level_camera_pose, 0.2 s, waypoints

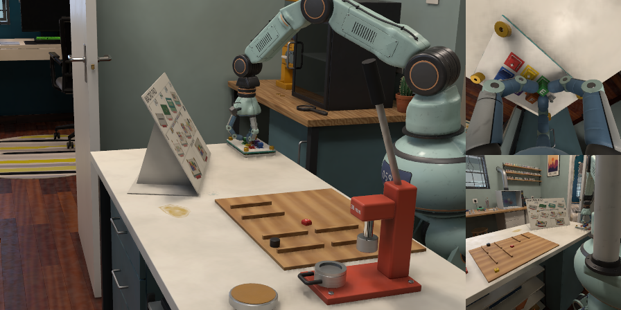R 56 558 2238, 1 100 0, -50 0 86, 18, tips 0 -17 132, 15 8 132, -15 8 132. Base. Camera 590, 1 26 96, 100 -2 0
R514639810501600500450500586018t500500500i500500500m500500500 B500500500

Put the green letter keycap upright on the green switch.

R514640810500600500450500586003t500501499i497499498m504498498
